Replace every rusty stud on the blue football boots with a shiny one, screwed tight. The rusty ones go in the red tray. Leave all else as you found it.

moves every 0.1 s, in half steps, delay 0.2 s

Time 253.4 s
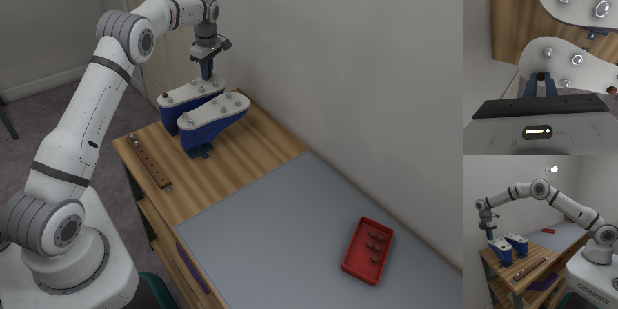C547 R483668498499600500450500413016e447587415

R502492500500398500500
R502492500500400500500
R502492500500400498500
R502492500500406498500
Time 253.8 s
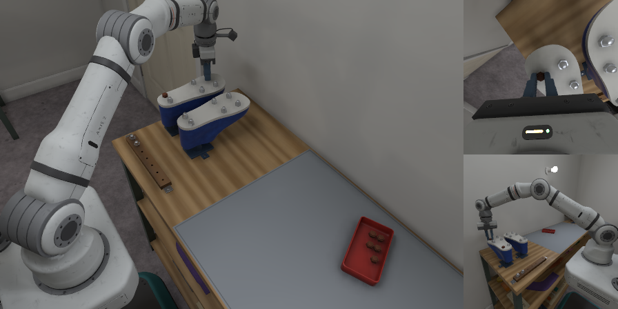C547 R483668498499600500524500403016e447587415

R502492500500440500500
R500498500500478500500
hold
hold
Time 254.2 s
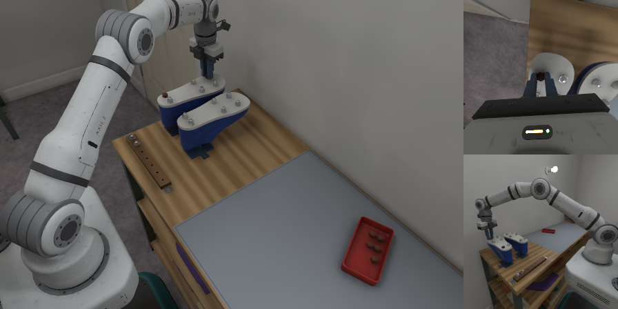C547 R484667498500600500575500434016e447587415

R500474498
R503454493500504500500
R517456473500508500500
R533474453500512500500
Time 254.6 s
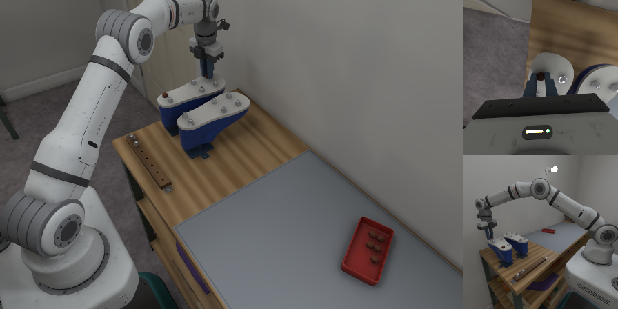C547 R484666498500600500578500437016e447586414

R550490430500518500500
R557496413500522500500
R563498406500524500500
R565500407500524500500
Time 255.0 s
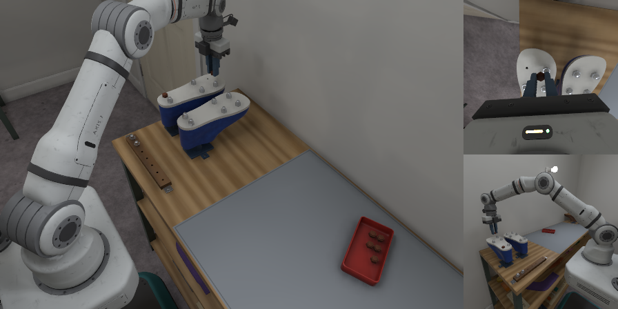C547 R489659491500600500573500432016e449578407

R565500407498524500500
R563500406498524500500
R563502408500524500500
R565504409500524500500
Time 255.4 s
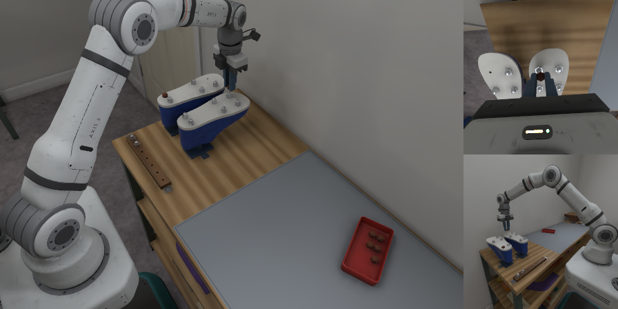C547 R505659468500600500558500418016e454570396

R565506407500522500500
R563510406498522500500
R563516408498524500500
R564520411500524500500
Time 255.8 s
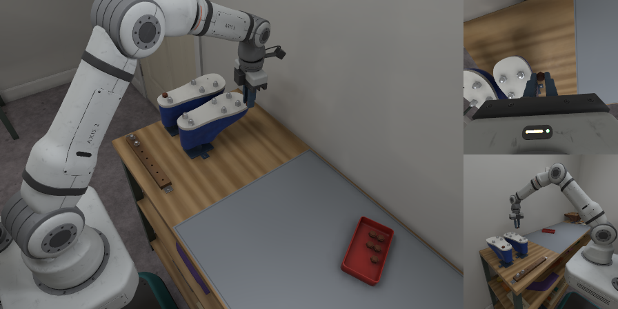C547 R519660448500600501542501409016e459565385

R562522410500524500500
R562522410498524500500
R562524410498522500500
R564524411500522500500
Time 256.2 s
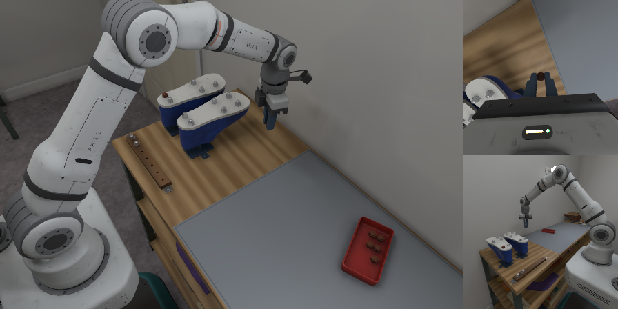C547 R533664428500600501525501403016e466565377

R562524410500524498500
R562524410498524498500
R562524410498524500500
R565524409500524500500
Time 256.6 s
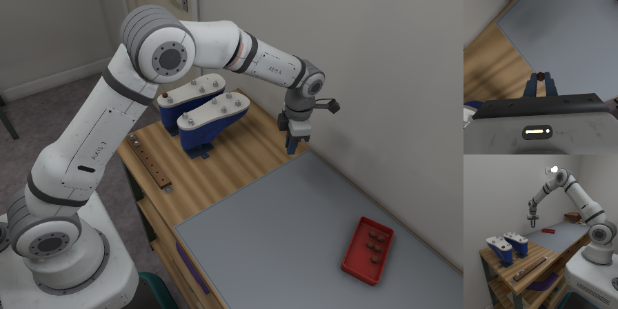C547 R546670409500600501508501400016e473567369

R565522409500522500500
R562522410500522500500
R562522410500524498500
R562524410498524498500
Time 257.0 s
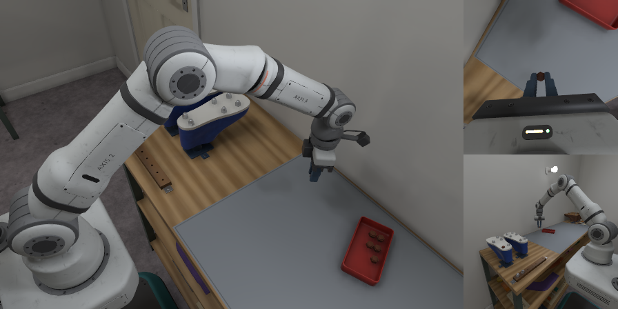C547 R560675389499600500490500400016e482572361

R562524410498524500500
R562524410500524500500
R561522414500522500500
R556522421500520500500
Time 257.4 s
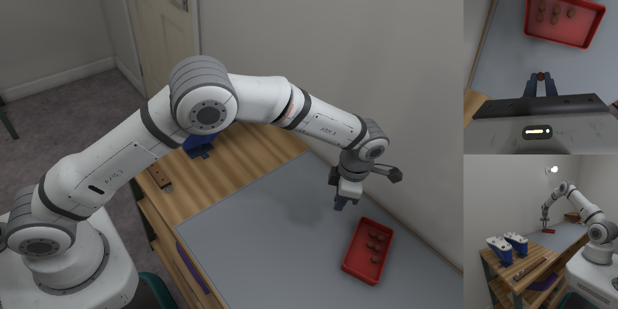C547 R572679372500600500475500403016e492580353

R539530444498514498500
R523534468498508498500
R509520487
R503506496
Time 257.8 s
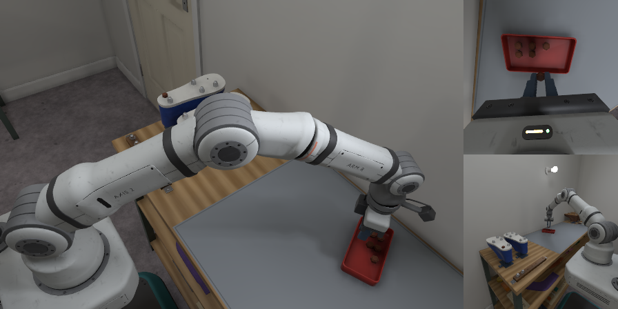C547 R586686353500600500459500409016e500590345

R500500500500500500500
hold
R500500500
R498502500
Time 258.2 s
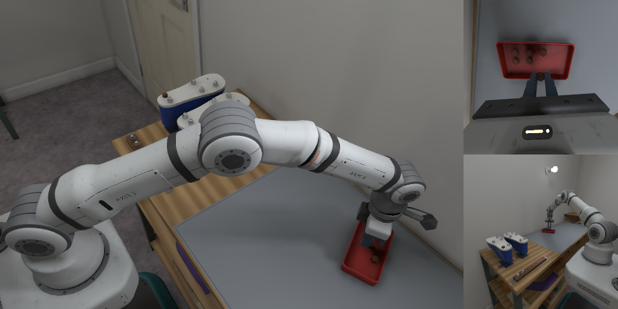C547 R587689351500600500457500409016e501593344

R500518500
R502534498
R502544498
R500542500
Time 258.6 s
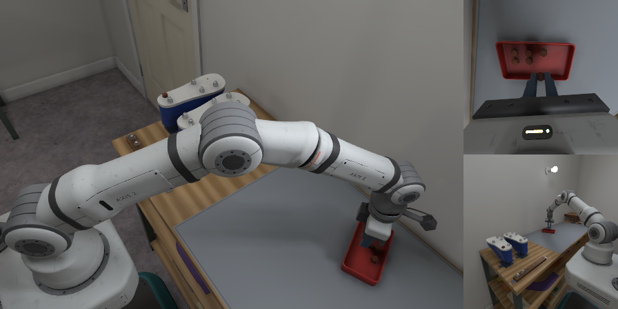C547 R587690351500600500457500409016e502594344

R500534500
R500524500
R500516500
R500508500500500500510
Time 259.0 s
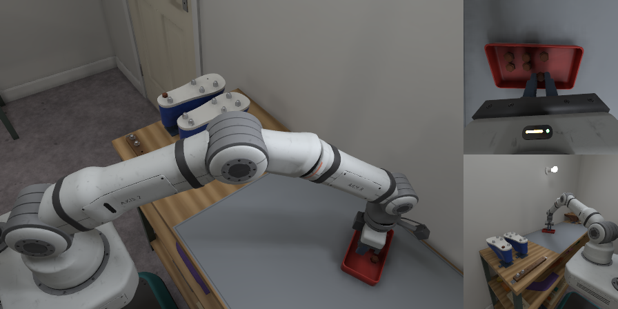C547 R587698351500600500457500409016e504598345

R500502500500500500508
hold
hold
hold
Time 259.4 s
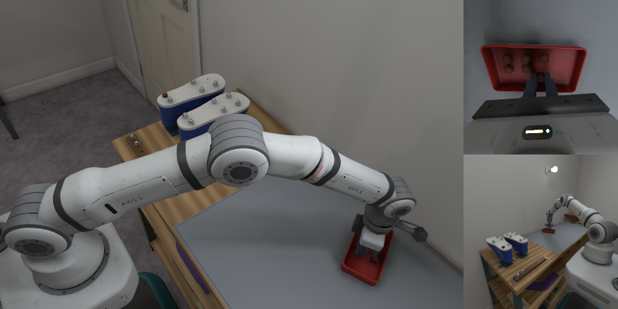C547 R587701351500600500457500409016e504599345

hold
hold
hold
R498474502
R493450503500500500503
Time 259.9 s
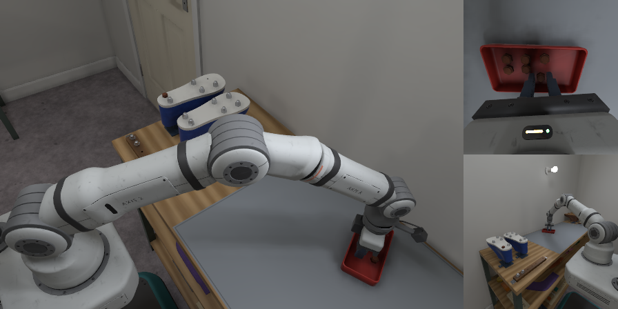C547 R587701351500600500457500409024e504599345

R475448513
R454460528
R431468542
R415472549
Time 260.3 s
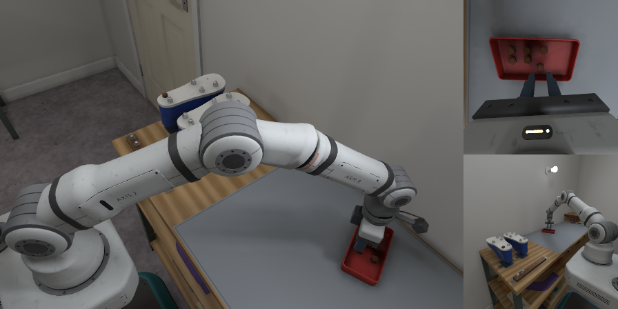C547 R585694352500600500457500410024e501593345

R408474554
R408474554
R408474554
R408474554
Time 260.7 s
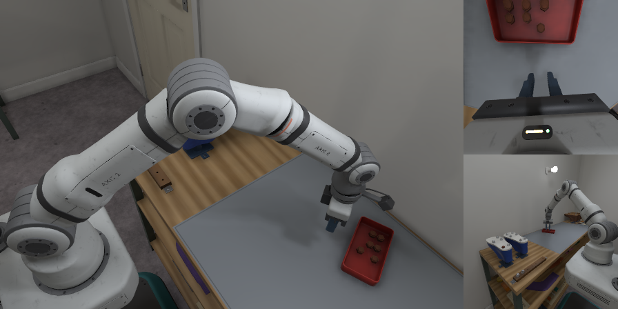C547 R568687363500600500457500410027e490577350

R408474554
R408474554
R408476554
R410476554
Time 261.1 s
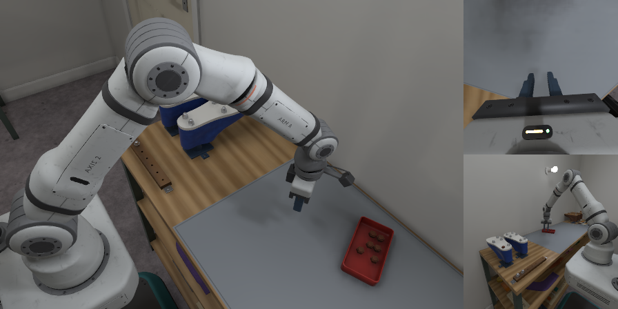C547 R545681376500600500457500410027e477565355

R410474554
R410474554
R408474554
R408474554
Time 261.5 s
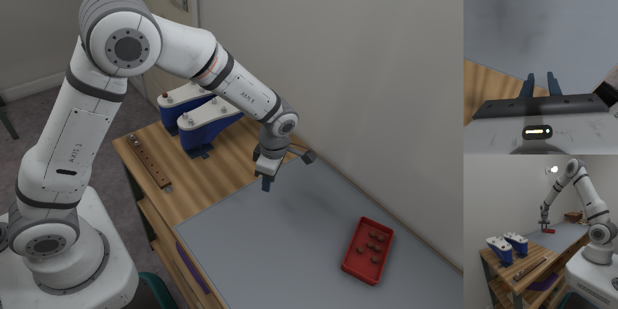C547 R526676388500600500457500410027e463556358

R408474554
R410474554
R410474554
R410474554
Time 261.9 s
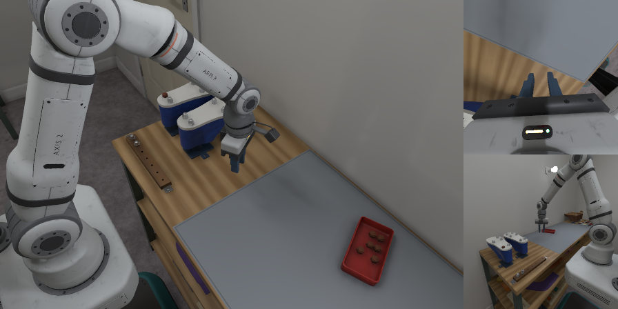C547 R508671398500600500457500410027e449549360

R408474554
R408476554
R410478554
R408484556
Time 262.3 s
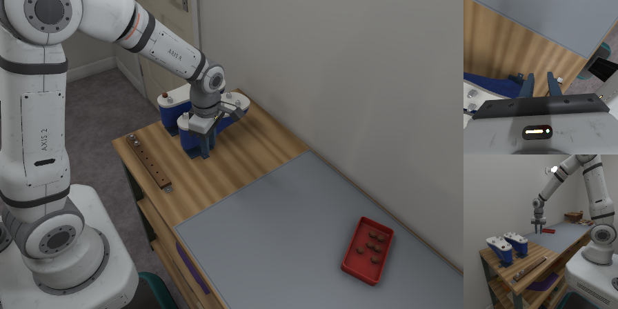C547 R488665409500600499457500410027e437545360

R408492556
R410504556
R412520556
R414536555
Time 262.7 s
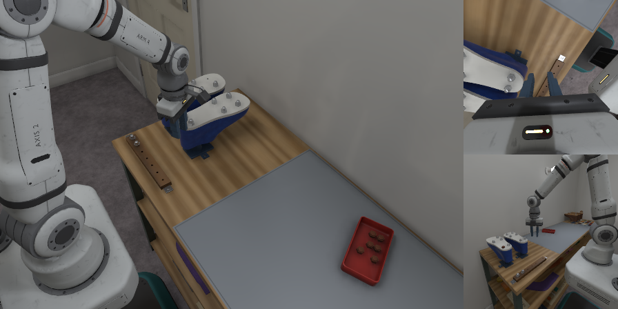C547 R468662421500600499457500410027e428543360

R417548551
R419556550502500500500
R421560550
R423562548
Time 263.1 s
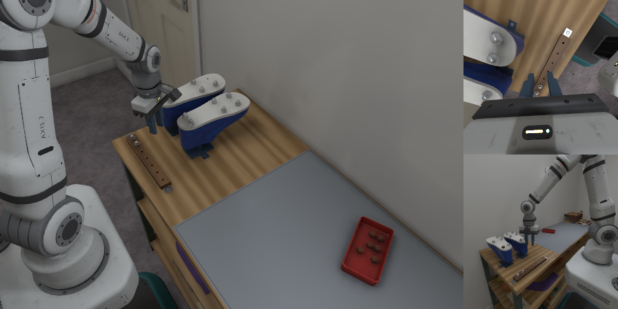C547 R447670433500600499457500410027e425545369

R430566544
R439566539
R458560529
R476548518
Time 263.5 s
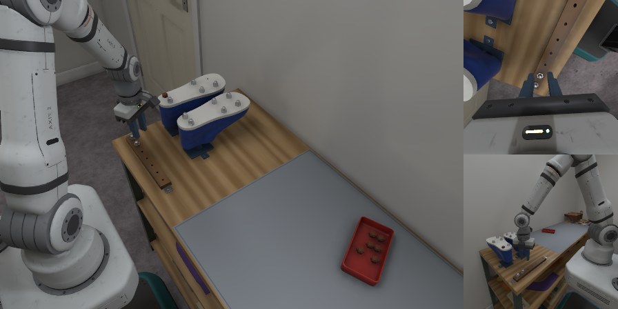C547 R431684443501600500457500410027e421551383

R490526508
hold
R500500500
hold
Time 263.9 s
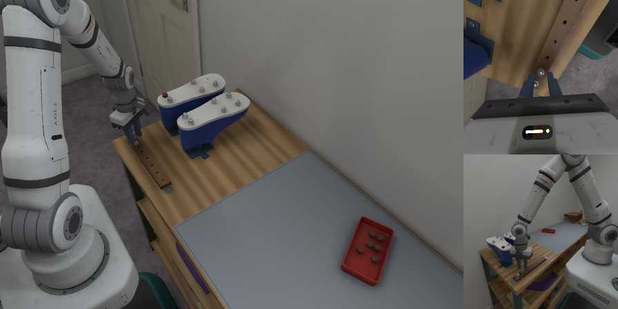C547 R426692446500600500457500410027e419556392

R500502500
R500514500
R498526498
R498528500
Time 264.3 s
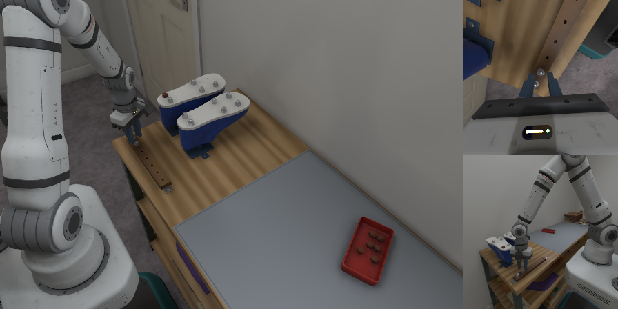C547 R426692446500600500457500410027e419557392

R498524500
R500516500
R500508498
R500502500
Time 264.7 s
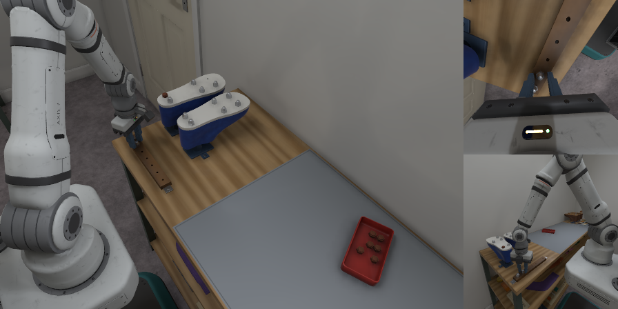C547 R426698446500600500457500410027e420559396

R500500500
R500500500500500500473
hold
hold
hold
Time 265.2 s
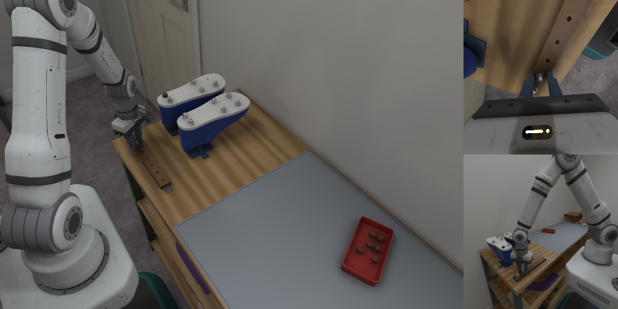C547 R426699446500600500457500410027e420560397

hold
hold
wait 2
R502470500500496500500
R504438503500490500500
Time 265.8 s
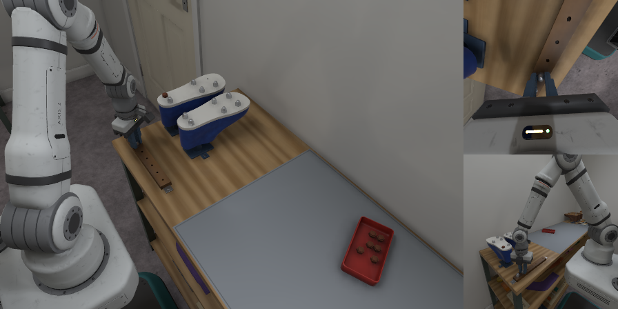C547 R426699446500600500457500410016e420560397

R511420508500478500500
R521418518500468500500
R528418526500464500500
R532418526500462500500
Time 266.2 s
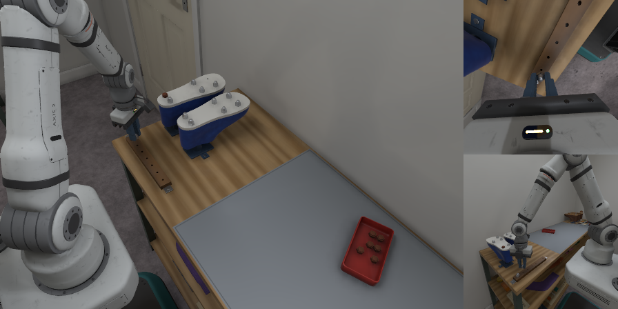C547 R427688447500600500465500406016e419555390

R535422529498462500500
R540428536498462500500
R549440544500462500500
R556452549500464500500
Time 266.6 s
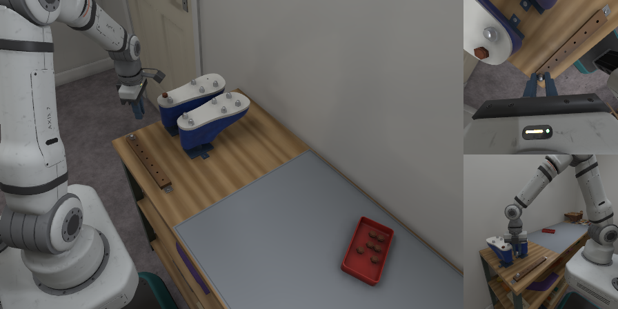C547 R434670453500600500493500400016e421551382

R562470557500464500500
R566486560500462500500
R568496560500462500500
R568498560500464498500
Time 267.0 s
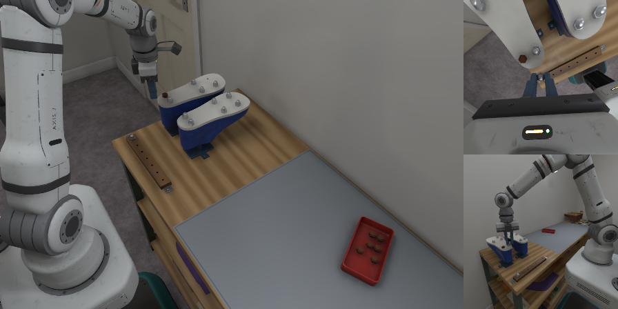C547 R445660463500600500521500402016e425553385

R567500562502464498500
R567500562502462500500
R567500562500462500500
R567500562500464500500
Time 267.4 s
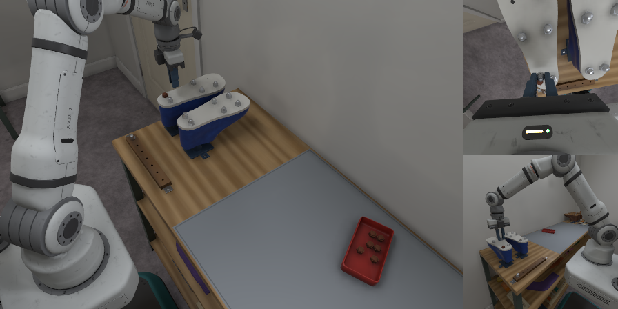C547 R460659477500600500547500412016e433561396

R568500560500464498500
R566502558502464498500
R554506549502470500500
R540508536500478500500
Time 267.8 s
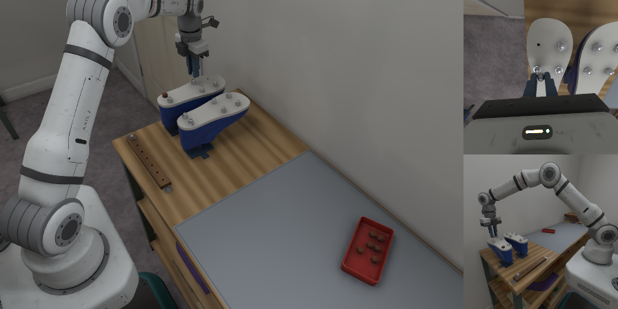C547 R475659490500600499570500429016e441574407

R521504518500488500500
hold
hold
hold
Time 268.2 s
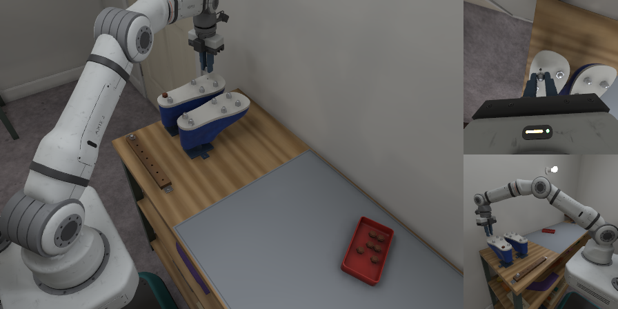C547 R484661498500600500581500441016e446585414

hold
R498500502
hold
hold
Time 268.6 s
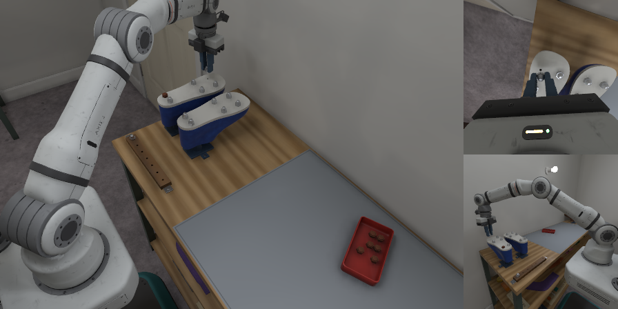C547 R484661498500600500581500442016e446585414

hold
R500514498
R500530498
R500530500
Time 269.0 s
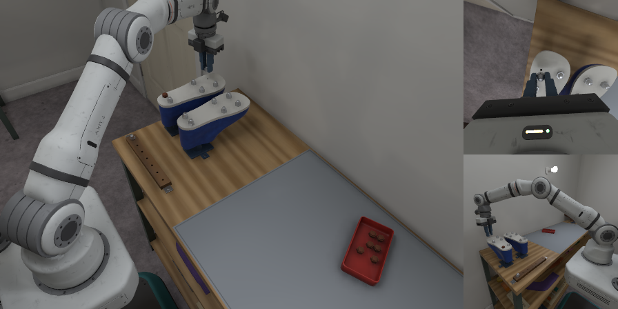C547 R483661498500600500581500442016e446585414

R500520500
R500514500500506498500
R500514500500516498500
R498512500500526500500
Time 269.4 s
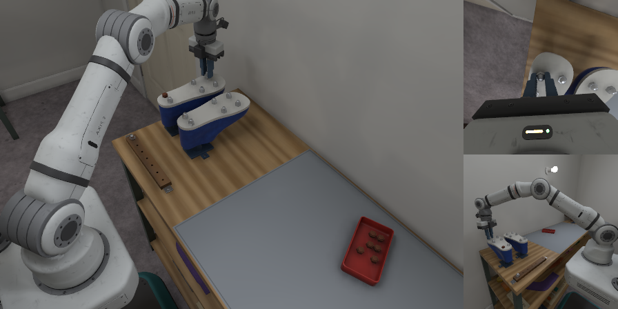C547 R484667498500600500581500441016e447587415

R498508500502532500500
R498506500500522500500
hold
hold
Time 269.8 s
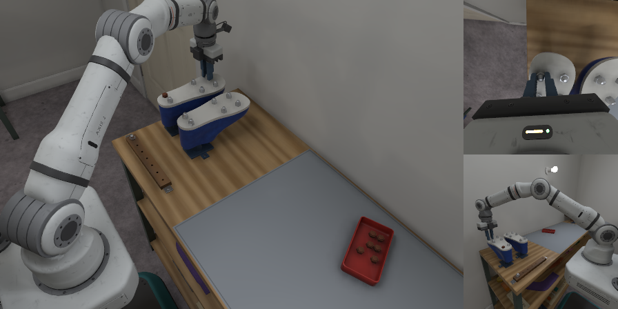C547 R484668498501600500568500427016e447587415

R498506500500546502500
R498506502500592502500
R498506502500610500500
R498506502500612500500
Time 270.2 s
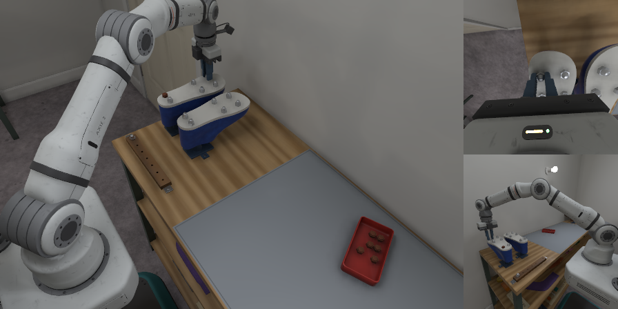C547 R484668498500600500549500413016e447587415

R498506502502612500500
R498504502502612500500
R498504502500612500500
R500504502500612500500
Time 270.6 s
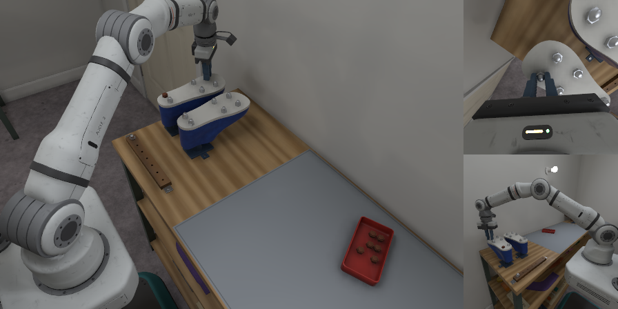C547 R484668498501600500469500405016e447587415

R500504502502612500500
R500504502502612500500
R500504502502612500500
R500504502502612500500
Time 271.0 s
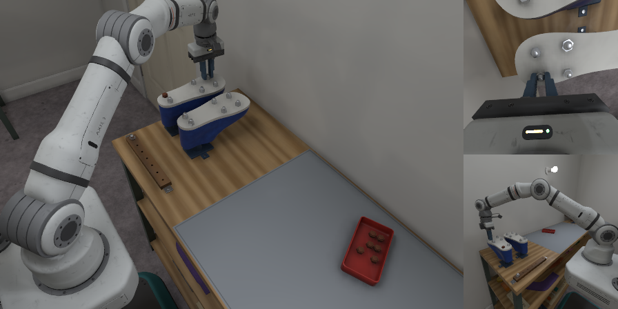C547 R484668498500600500413500450016e447587415

R500504502502612500500
R500504502500612500500
R500504502500612500500
R500504502502612500500
